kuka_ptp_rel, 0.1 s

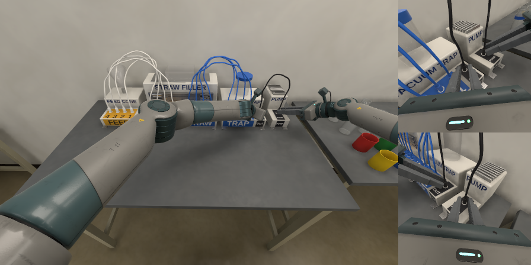R joints 75 57 -88 66 -42 33 -63, 833 -422 75, 67 54 -52, 63 -78 0, 22. L joints 82 -11 -103 52 -141 28 61, 832 -298 74, 67 -54 -50, -63 -78 0, 22. Torso joints 699. Base. Camera 141 -3 569, 73 2 -69, 2 -100 0

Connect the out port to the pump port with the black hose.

R: PTP_REL {A1 1.84, A2 2.66, A3 -1.48, A4 4.60, A5 -1.91, A6 -1.11, A7 3.18}
L: PTP_REL {A1 0.81, A2 2.17, A3 1.07, A4 5.93, A5 -1.64, A6 3.64, A7 1.96}
